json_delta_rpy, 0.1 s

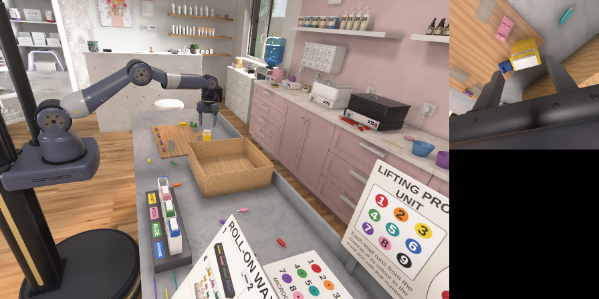R 716 100 158, -1 0 -100, 87 -50 -1, 64. Base. Camera 342 -1032 645, 35 81 -47, 93 -36 7

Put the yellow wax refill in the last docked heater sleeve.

{"arm": {"position": {"x": 0.4, "y": 0.4, "z": -0.2}}}
